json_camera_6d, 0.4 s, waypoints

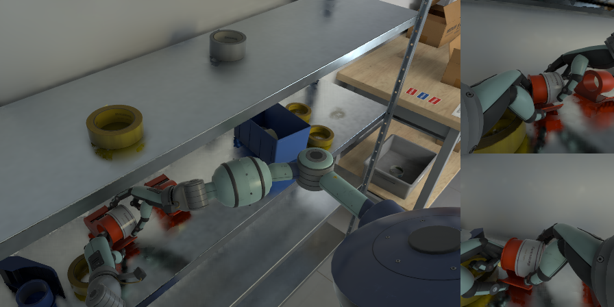R -280 173 1078, -62 73 29, -67 -68 28, 77, tips 15 1 125, 24 93 126, 6 95 126, -10 41 59. L -295 235 1048, 9 8 99, 63 77 -12, 15, tips 16 -26 124, 16 -68 125, 7 -45 63, -10 -43 56. Camera 887, 3 -78 -63
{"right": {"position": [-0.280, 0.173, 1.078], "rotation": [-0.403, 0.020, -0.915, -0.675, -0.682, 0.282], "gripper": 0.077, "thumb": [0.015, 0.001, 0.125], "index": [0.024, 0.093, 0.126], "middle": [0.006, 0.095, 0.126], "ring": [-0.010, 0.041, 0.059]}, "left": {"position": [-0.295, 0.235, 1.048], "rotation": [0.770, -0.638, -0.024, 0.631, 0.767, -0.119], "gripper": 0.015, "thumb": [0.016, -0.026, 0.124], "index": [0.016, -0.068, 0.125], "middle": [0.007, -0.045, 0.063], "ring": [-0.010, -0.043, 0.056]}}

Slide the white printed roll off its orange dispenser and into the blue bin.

{"right": {"position": [-0.265, 0.163, 1.093], "rotation": [-0.406, 0.020, -0.914, -0.674, -0.682, 0.284], "gripper": 0.062, "thumb": [0.016, 0.033, 0.123], "index": [0.022, 0.079, 0.126], "middle": [0.006, 0.081, 0.125], "ring": [-0.010, 0.042, 0.056]}, "left": {"position": [-0.295, 0.238, 1.049], "rotation": [0.764, -0.645, -0.019, 0.638, 0.759, -0.130], "gripper": 0.000, "thumb": [0.023, -0.055, 0.114], "index": [0.020, -0.041, 0.116], "middle": [0.007, -0.044, 0.063], "ring": [-0.010, -0.043, 0.056]}}
